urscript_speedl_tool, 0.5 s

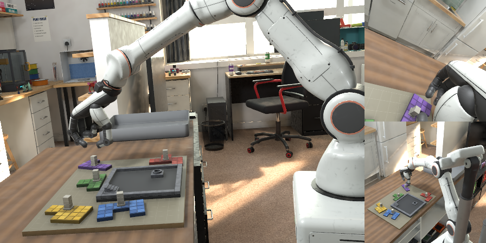R -305 311 1144, 1 100 0, -92 1 40, 21, tips 24 37 155, 24 96 157, 9 62 106, -14 57 93, -30 55 85. Camera 389, -2 21 98, 100 7 0

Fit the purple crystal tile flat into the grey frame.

speedl(in_tool([0.001, 0.001, 0.002, 0.00, 0.00, 0.00]), a=5)
rq_move(217)
set_thumb([0.000, 0.000, 0.000])
set_index([0.000, 0.000, 0.000])
set_middle([0.000, 0.000, 0.000])
set_ring([0.000, 0.000, 0.000])
set_little([0.000, 0.000, 0.000])
